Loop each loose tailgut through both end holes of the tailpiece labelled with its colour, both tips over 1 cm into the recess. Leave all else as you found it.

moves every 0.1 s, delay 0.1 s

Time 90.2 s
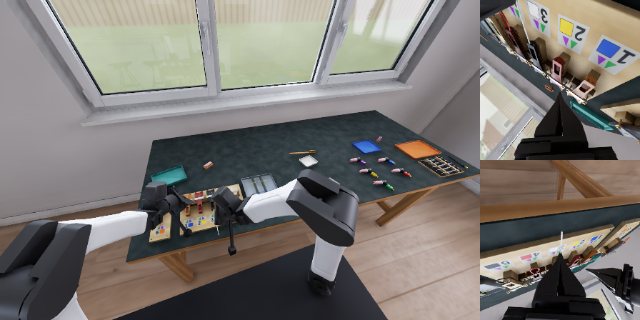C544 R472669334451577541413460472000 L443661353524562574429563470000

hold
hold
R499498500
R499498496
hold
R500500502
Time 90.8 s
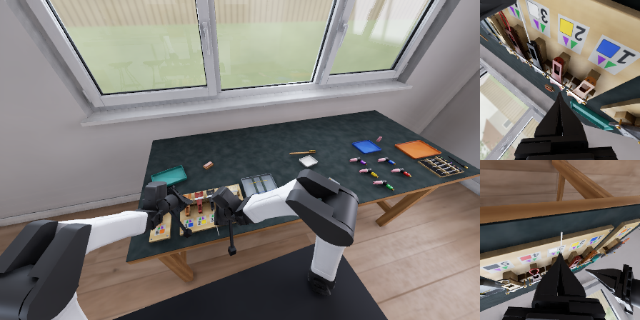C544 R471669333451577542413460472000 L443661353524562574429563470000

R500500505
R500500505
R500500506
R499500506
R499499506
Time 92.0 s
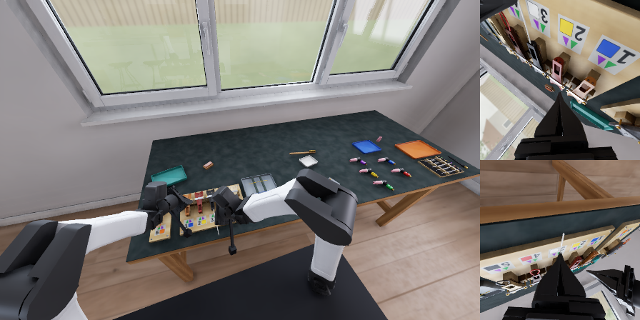C544 R472669333451577541413460472000 L443661353524562574429563470000

R499498503
R499499505
R499499506
R499500506
R499500506
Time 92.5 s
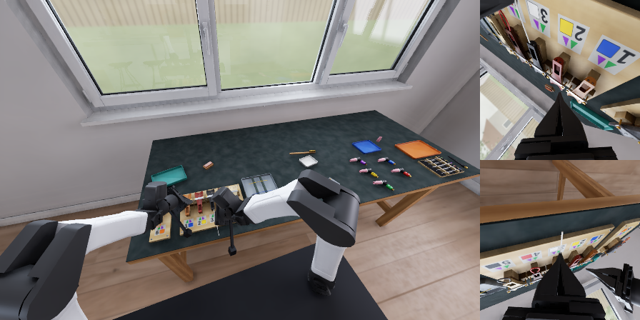C544 R472669334451577542413460472000 L443661353524562574429563470000

R499500504
hold
hold
hold
R498500504
R497500508
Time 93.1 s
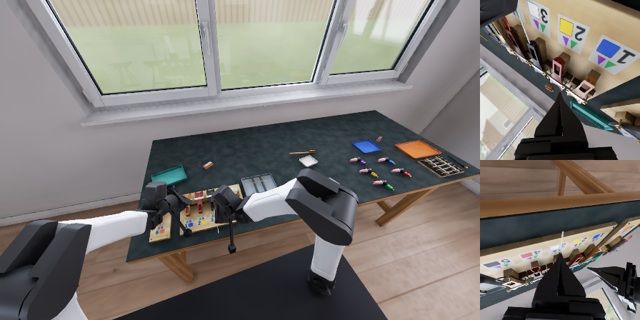C544 R472669335451576543413460472000 L443661353524562574429563470000

R496501511
R496501511
R498501508
hold
hold
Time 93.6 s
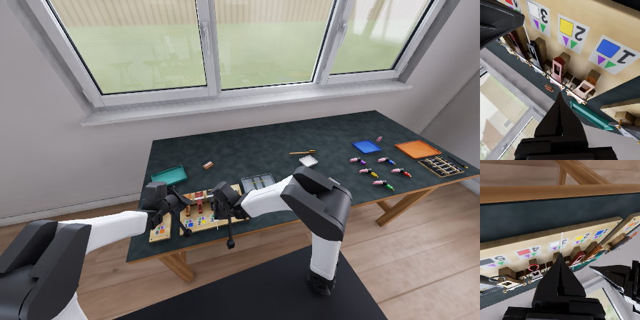C544 R470669339451576543413460472000 L443661353524562574429563470000

hold
R500501500500499500517
hold
hold
hold
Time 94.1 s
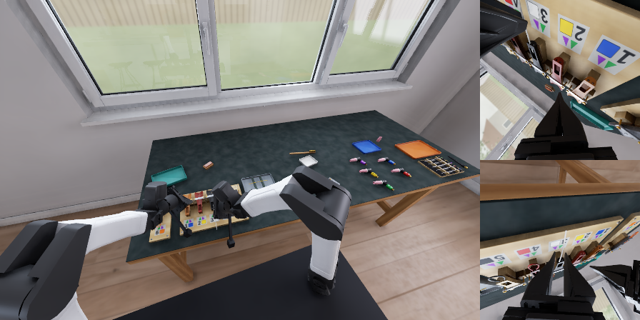C544 R470669340451576543413460472017 L443661353524562574429563470000

R500499499
R500497497
R500495496502495499500
R501494497505486498500
R501495497508475496500
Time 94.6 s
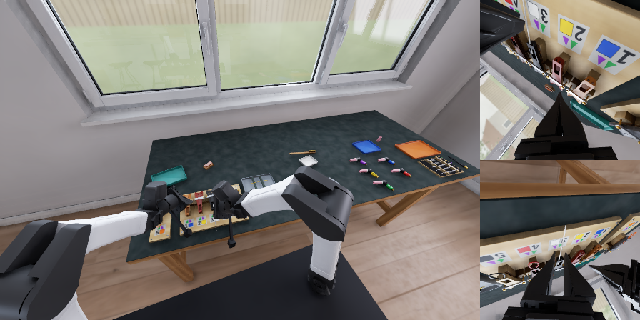C544 R470668339450576542414461468017 L443661353524562574429563470000

R500497495510466495500
R500497495513460494500
R500498494515456493500
R500499493516452493500
R500499491516448492500
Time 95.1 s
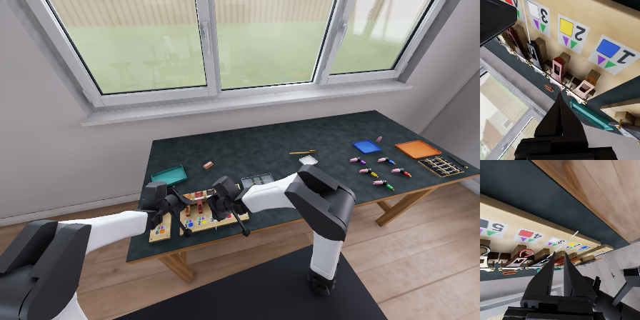C544 R470666337438575523445479419017 L443661353524562574429563470000

R500498490517446492500
R500499491518445492500
R501500492518445492500
R501501492517446492500
R501501493517447492500
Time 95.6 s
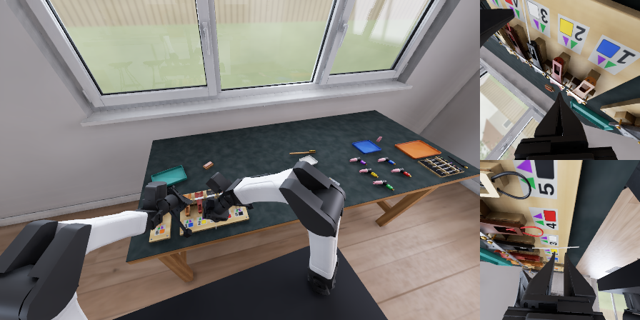C544 R471666333444582490528508404017 L443661353524562574429563470000

R501501494516449493500
R500502494515453493500
R500502495514456494500
R501503496513461494500
R501504498511467495500
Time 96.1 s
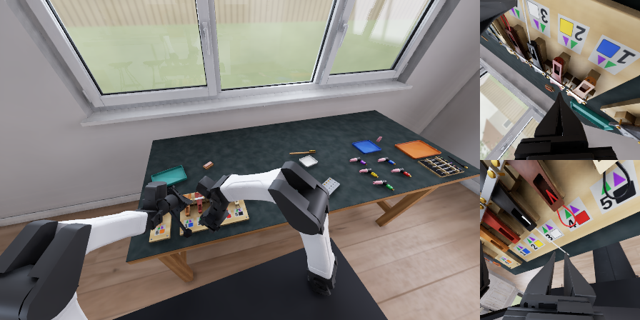C544 R471667330468592477587519455017 L443661353524562574429563470000

R501504499508476496500
R500502499504487498500
hold
hold
hold
R500505501499502499500
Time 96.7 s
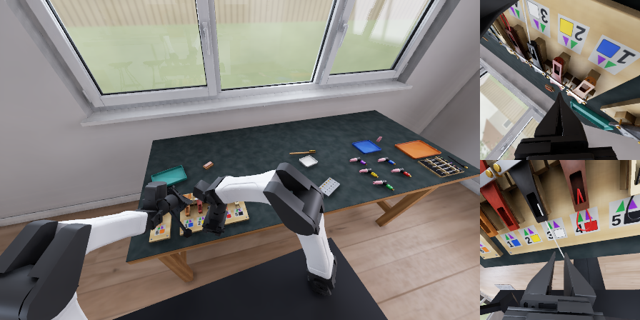C544 R471668330478595478597518482017 L443661353524562574429563470000

R500509501498503499500
R499511500
R498509498499501500500
hold
hold
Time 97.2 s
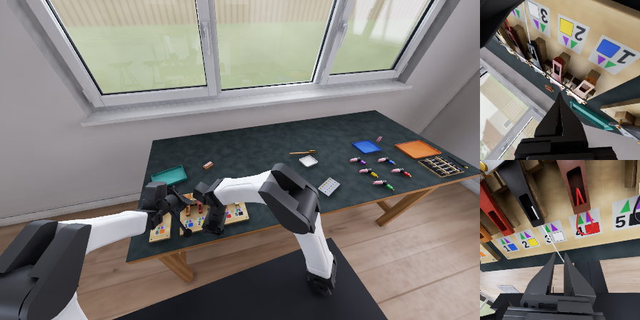C544 R471671330478595477596517479017 L443661353524562574429563470000

hold
R500501500500500500497
R500501500500500500496
hold
R500501499499500500497
hold
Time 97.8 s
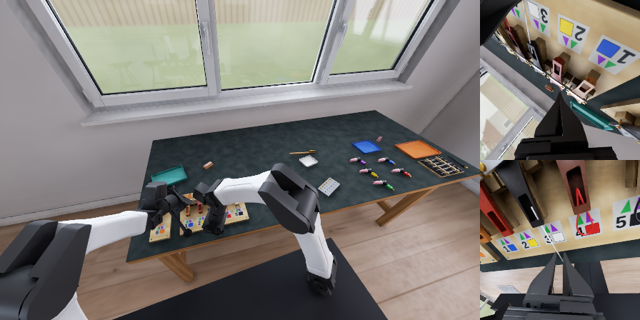C544 R471671330478595477596517479013 L443661353524562574429563470000

R499500499500500500497
hold
R501501500500500500497
hold
hold
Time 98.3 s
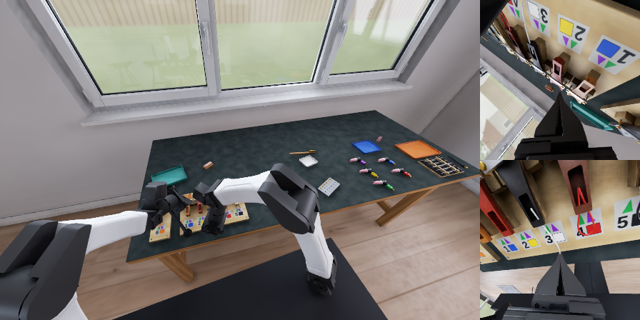C544 R470671330478595477596518479000 L443661353524562574429563470000

R501500499499502500500
R499497500498509502500
R496495500496516504500
R494494500493523505500
R493495501491528506500
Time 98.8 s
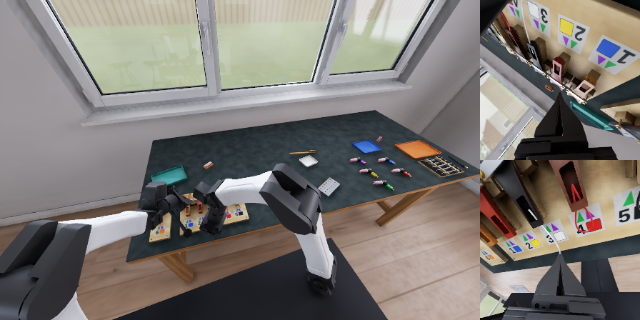C544 R469670330471593477592520467000 L443661353524562574429563470000

R492495501490531506500
R491495502489534507500
R491495503487537507500
R492495504485539506500
R493496506484541505500
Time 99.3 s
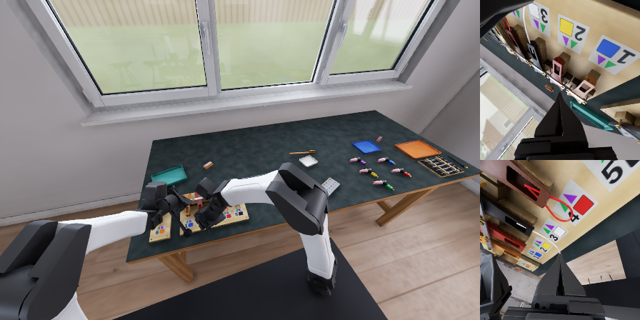C544 R465668331450585483559519422000 L443661353524562574429563470000

R494497507483542505500
R497499508483542504500
R500499508482542503500
R503500508482542502500
R504501508482543500500
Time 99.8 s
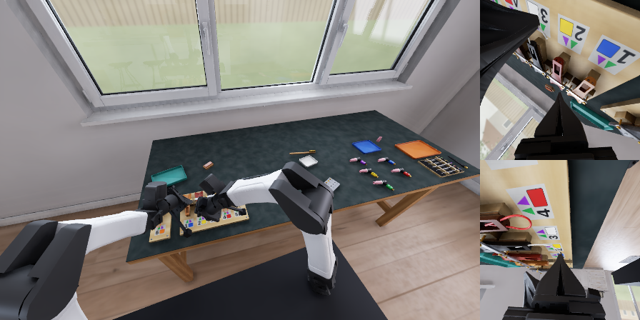C544 R463667334437577499497496400000 L443661353524562574429563470000

R506503507482542497500
R507503507483541494500
R509504506483539493500
R511505505484537492500
R513505504486535491500
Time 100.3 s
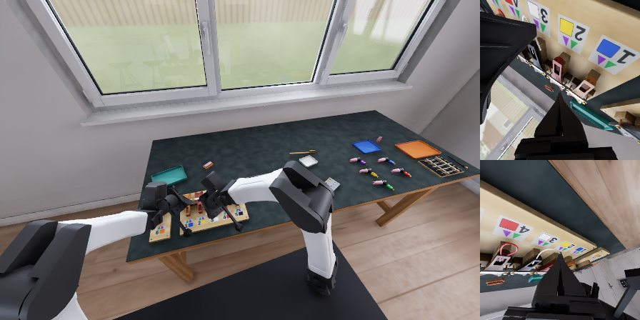C544 R464667338445582516438472427000 L443661353524562574429563470000

R513505503487532491500
R513505502489528491500
R513505501491523492500
R512505501495515493500
hold
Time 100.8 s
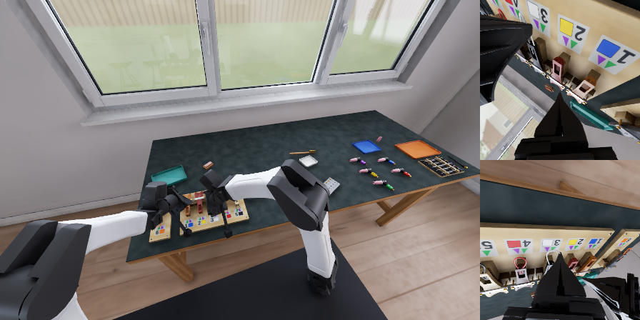C544 R467668339460589522411469466000 L443661353524562575429563470000

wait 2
R509503499
R510503499
R510504501
R509505502
R508505502
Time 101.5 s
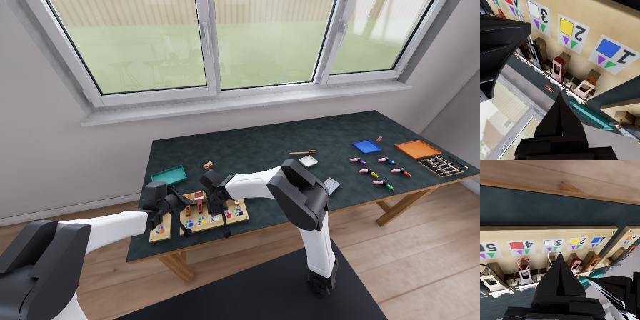C544 R468668340461589523410469469000 L443661353524562575429563470000

hold
hold
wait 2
R509504501
R509504502
R509504503
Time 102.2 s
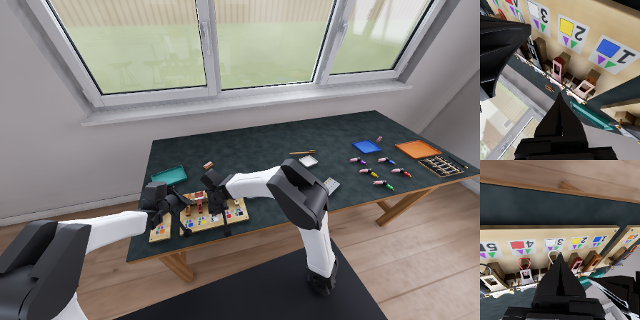C544 R468668340461590522410469469000 L443661353524562575429563470000

R508504504501501497500
R507504506
R506504506
R505502509503501498500
R504501512505501498500
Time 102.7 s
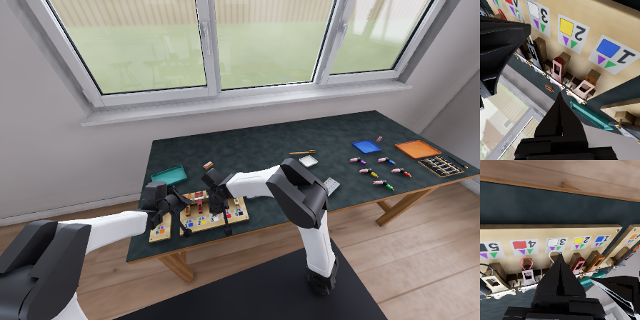C544 R468669341462590522410469469000 L443661353524562575429563470000

R504501512
R504501510
hold
hold
R504502511
R504502514503502497500
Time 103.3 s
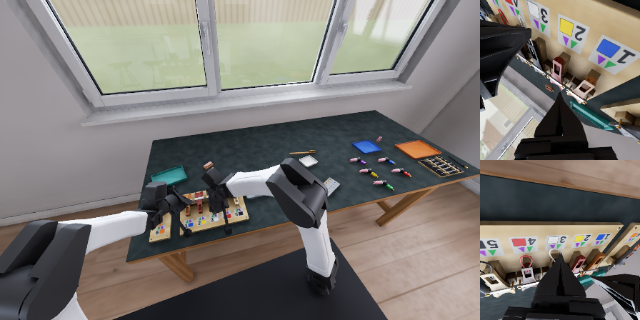C544 R468669343461589523410469469000 L443661353524562575429563470000

R503501517504502497500
R503499519505502498500
R503499517
R504500515
hold
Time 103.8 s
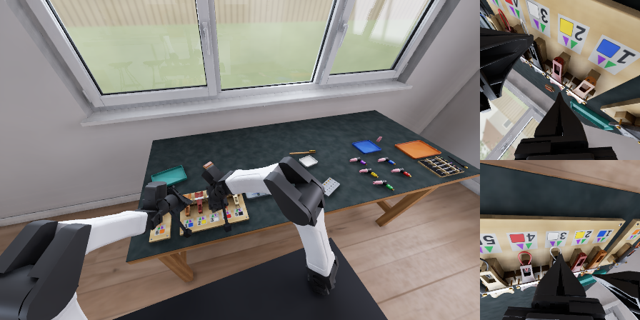C544 R468669345461589522410468470000 L443661353524562575429563470000

R504500514507502497500
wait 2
R495497512507501500500
R488494511507501502512
R489495509
R493496507505501501500
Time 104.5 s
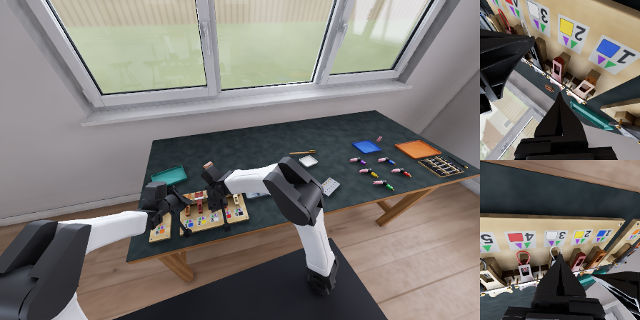C544 R466668345461589522410469469004 L443661353524562575429563470000

R498497503503500500500
R500497498501500500500
R500497496
R500499494
R499501496
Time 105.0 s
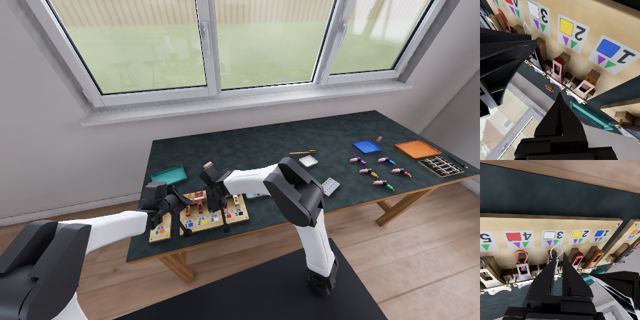C544 R465667343461589523410469468012 L443661353524562575429563470000

R499502497500500499500
R499502499
hold
hold
R500500500
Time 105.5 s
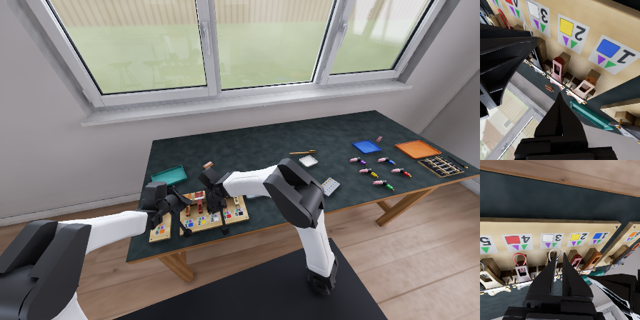C544 R465668342462589523410470468012 L443661353524562575429563470000

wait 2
R500501499
R501500498500500500497
hold
R500500499500501501497
hold
R500499501500500501500
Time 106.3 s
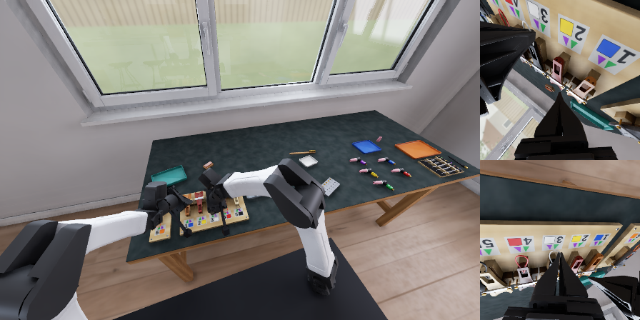C544 R466668341462590523410470469002 L443661353524562575429563470000

R508501503500500498500
R515503505500500497500
R513503510501501497500
R508501515503501498500
R504500518505502499500
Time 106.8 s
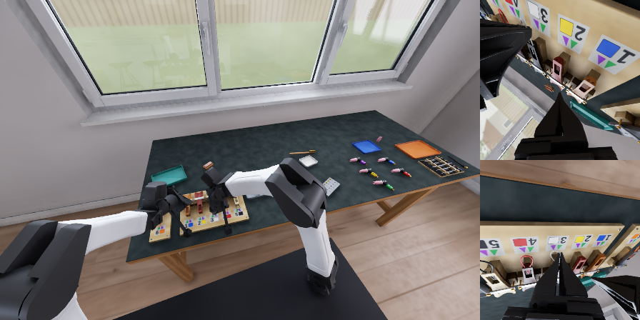C544 R468669343463590522410470469001 L443661353524562575429563470000

R503501521506502499500
R502501522507502498500
R503500522508503498500
R504500520
hold
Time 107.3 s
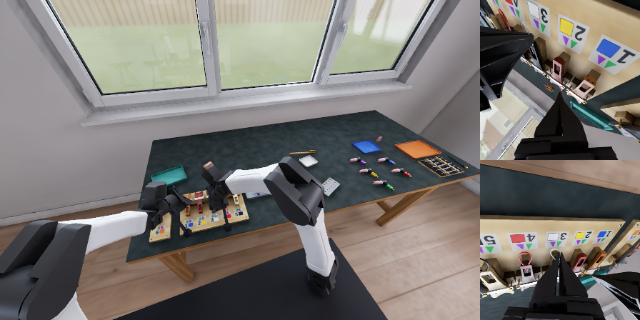C544 R468669345461590521410468470001 L443661353524562575429563470000

hold
hold
R496498514508502500500 L497499500
R489495510508501501511 L494499499
R490496508507501501500 L489500498
R494498506506501500500 L485500497
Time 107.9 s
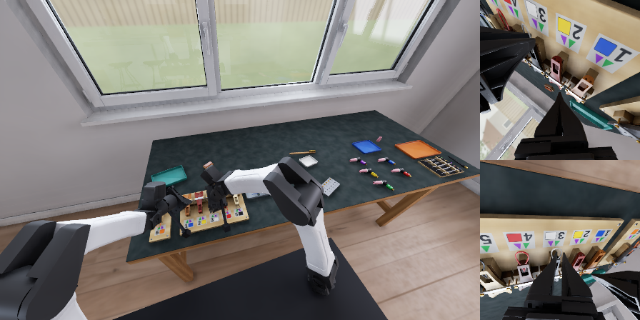C544 R466668345460589522411468469012 L442661353524562575429563470000

R499499501502500500500 L481499496
R502497498500500499500 L480499495
R507489501501498499500 L480499495
R515481509504495499500 L481499495
R523479517508488499500 L485499496
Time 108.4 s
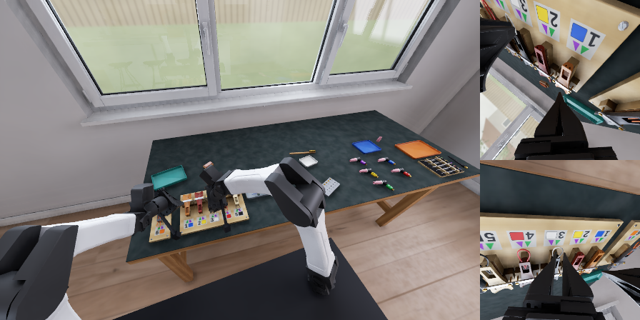C544 R467666344462589523411470467012 L433661351524562575428563471000

R531483524511481499500 L489500497
R538489531514475498500 L494500498
R543494536516470497500
R548499541518467497500
R553503544520464497500
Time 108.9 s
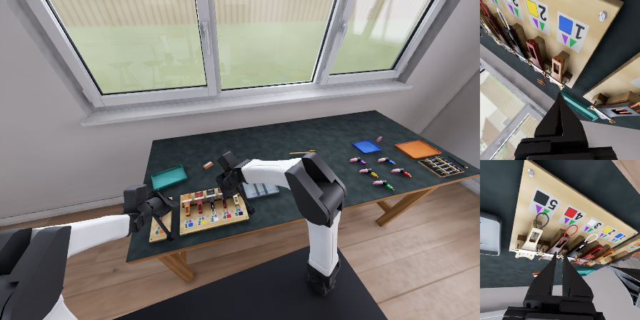C544 R484660357456586526428483433012 L429661350524562575429564471000

R555508546521463497500
R554511546521462497500
R550513544520463497500
R547514541520463497500
R541514536519466497500
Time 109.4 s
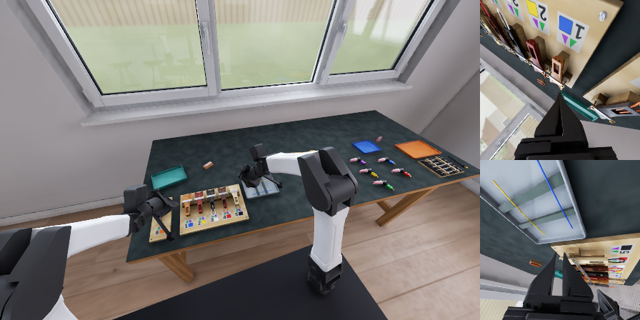C544 R508665377446581523479514403012 L429661350524562575429564471000

R534514530517469498500
R525514522514473498500
R517512515511478498500
R509508508507487499500
hold
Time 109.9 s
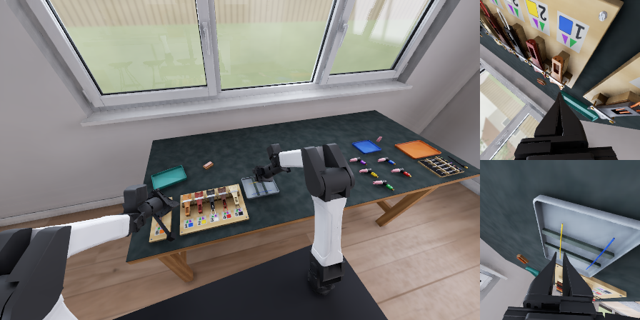C544 R522671389440578517522537410012 L429661350524562575429564471000

hold
hold
R495505501500498500500
R492509502501497500500
R493508502
R497504501
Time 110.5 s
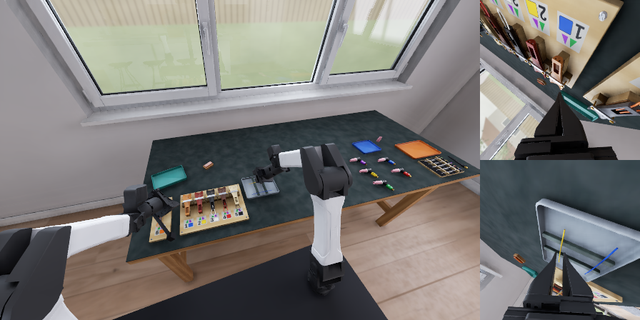C544 R521673389440578516526538411012 L429661350524562575429564471000

R499502501
hold
hold
hold
R499500500500499500497
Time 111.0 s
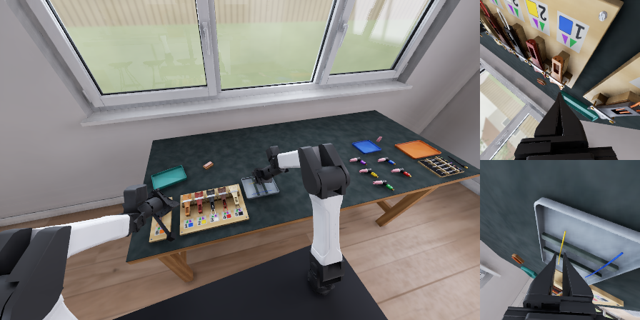C544 R520674390440578516526538411012 L429661350524562575429564471000

hold
R500500500500500500497
hold
R500501500500500500497
hold
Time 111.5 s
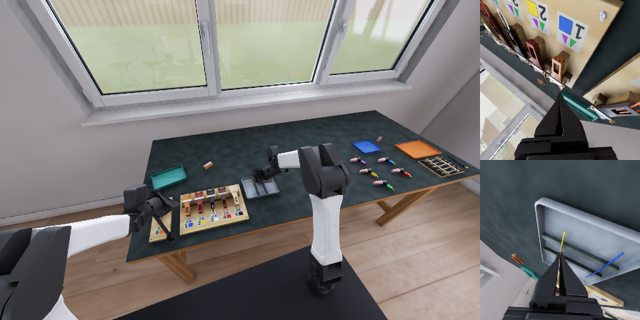C544 R520674390440578516527539412000 L429661350524562575429564471000

R497495497499501501500
R494486492498502501500
R487480485496507502500
R478479477493514504500
R470483467489522506500
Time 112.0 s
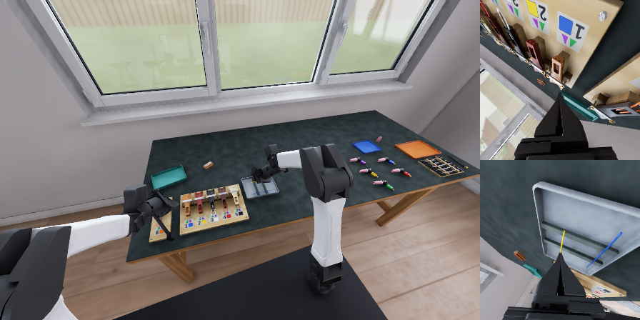C544 R517669386439577517521536409000 L429661350524562575429564471000

R463486458486528508500
R457489451483532509500
R452491446481536510500
R449493443480538510500
R447495442480539511500
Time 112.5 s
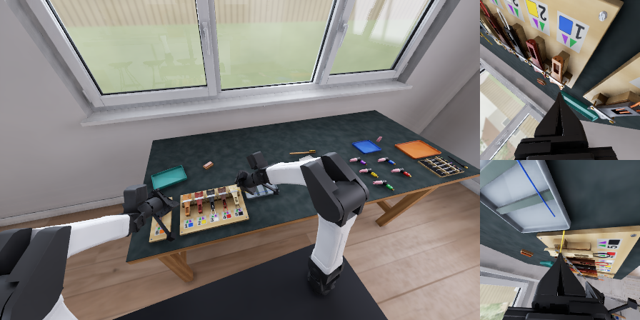C544 R498663365439574528471511405000 L429661350524562575429564471000

R447498443480539511500
R447502445480539511500
R450504448481537510500
R452504452482535509500
R456505458484532508500
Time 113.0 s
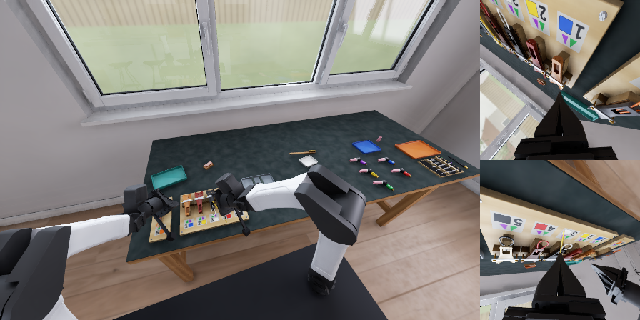C544 R473663340447575539423476441000 L429661350524562575429564471000

R461506466486528508500
R469508475489521506500
R477510485493513504500
R486509493497507502500
hold
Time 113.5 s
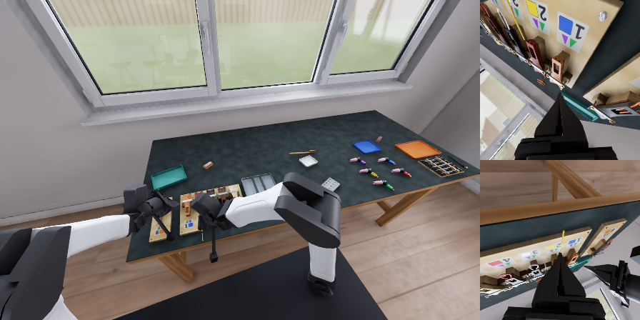C544 R457666328454577543411460477000 L429661350524562575429564471000

hold
hold
R500500503502500500500
R502500504504500501500
R503501505
R503502506
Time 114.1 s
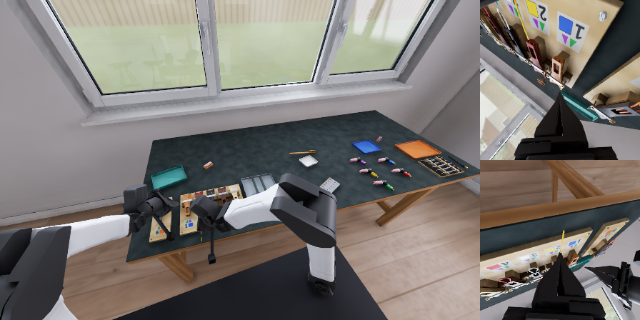C544 R457667328454576546411460477000 L429661350524562575429564471000

hold
hold
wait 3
R500501502
R500502503
R500502504
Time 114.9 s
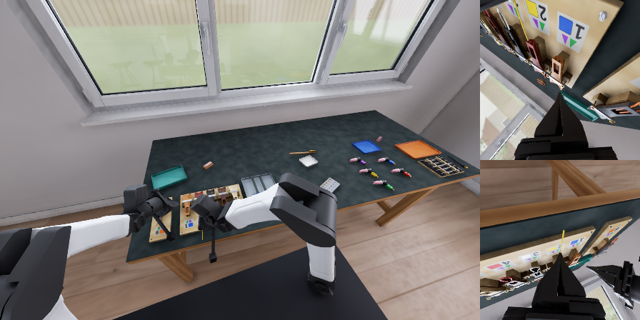C544 R458668330454576546411460477000 L429661350524562575429564471000

R500501504
R499500505
R499500505
hold
hold
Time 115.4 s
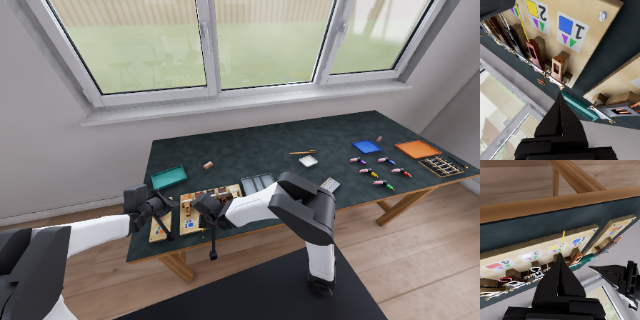C544 R458668332454576546411460477000 L429661350524562575429564471000

hold
R498500505500500500500
R496500509
R496500512
R497501511
R498501507
